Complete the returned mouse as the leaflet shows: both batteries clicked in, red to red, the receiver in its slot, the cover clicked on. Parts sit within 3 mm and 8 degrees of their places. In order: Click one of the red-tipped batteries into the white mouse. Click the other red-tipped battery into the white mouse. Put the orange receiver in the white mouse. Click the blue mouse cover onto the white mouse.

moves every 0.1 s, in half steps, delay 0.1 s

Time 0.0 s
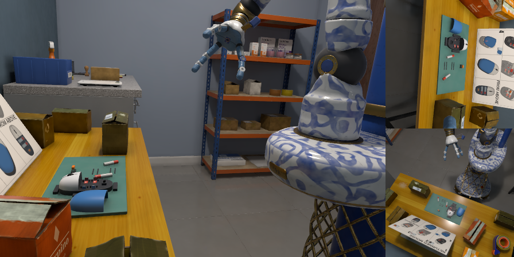C514 R515497442455566440412456518142t500418647i571541647m429541647e583413424

hold
B504499500
B513495500
B524491500
B530489500
B528490500
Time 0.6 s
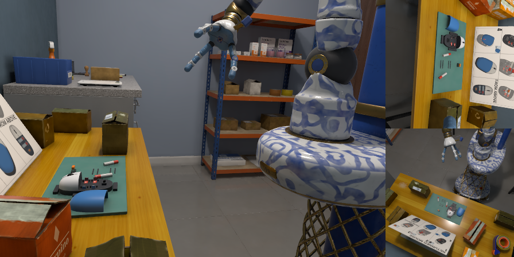C514 R505497442455566440412456518142t500418647i571541647m429541647e574413424

B520493500
hold
hold
hold
hold
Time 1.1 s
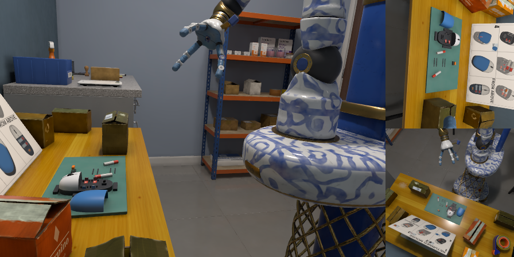C514 R500497442455566440412456518142t500418647i571541647m429541647e568413424

hold
hold
hold
hold
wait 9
R491510496504500498500t500504500i497498500m503498500
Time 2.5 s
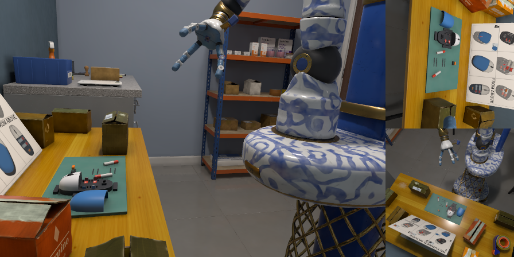C514 R500497442455566440412456518142t500418647i571541647m429541647e568413424

R477522491509500494500t500509500i492495500m508495500
R454544485515502489500t500512500i490494500m510494500
R435562478522502483500t500510500i491495500m509495500
R421576474528502481500t500508500i491495500m509495500
R414584469531502480500t500506500i491495500m509495500
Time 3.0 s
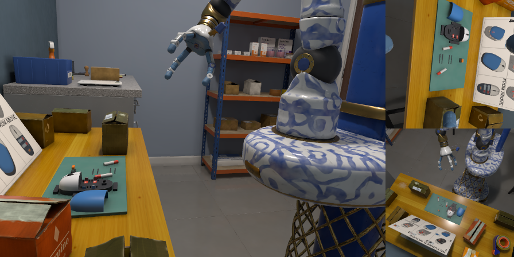C514 R489508438462577448408463513122t500431647i560534647m440534647e562414428

R410588468534502480500t500505500i491495500m509495500
R410588468534504480500t500506500i491495500m509495500
R408588467534504480500t500507500i491495500m509495500
R410588468534504480500t500507500i491495500m510495500
R408588467534504480500t500508500i490494500m510494500
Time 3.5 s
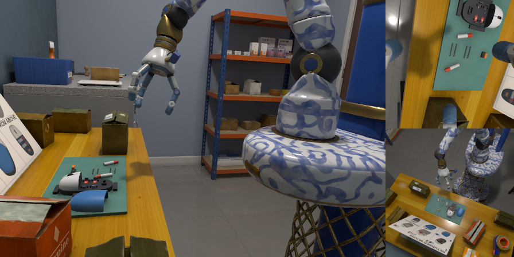C514 R467532431479594473402479506095t500441647i547527647m453527647e537422432

R408588467533504481500t500508500i490494496m510494496
R414586469533502481500t500508500i490494492m510494492
R422580472531502483500t500508500i496498496m504497496
R442568479525502488500t500509497i496498494m504498494
R463554486516502494500t500512492
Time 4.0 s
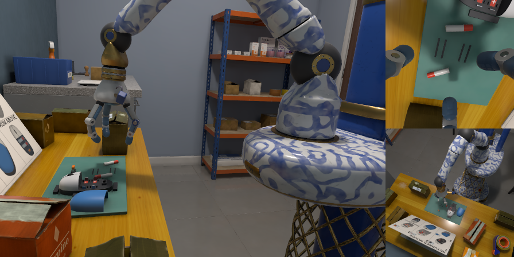C514 R445554423496600499400496504068t500453647i534520641m466519641e509442418

R482534495508502499500t500506498i495497498m505497498
R493520500504500501500t500511500i486492494m514492494
Rt500501498i500500499m500500499
Rt500505496i498499499m502499499
Rt500509493i493496496m507496496
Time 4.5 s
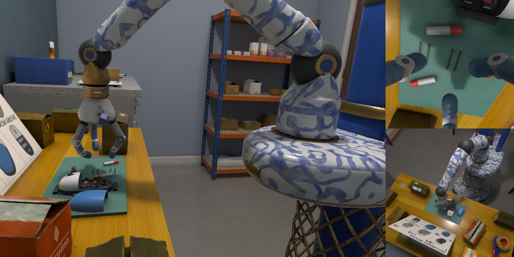C514 R442561422498600505400498505047t500465642i526515636m475515636e505446416

Rt500499497i505503501m495503501
R500502500
R504514498i509505503m491505503
R507526493500498500500
R510532492
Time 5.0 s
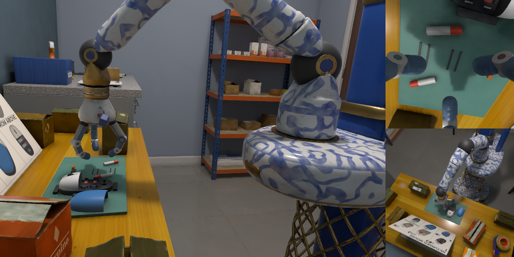C514 R442563421498600505400497505055t500464638i531518637m469518637e505447415

R510532492500496500500
R510532492
R510532492500498500500
R506524495500498500500
R502516497
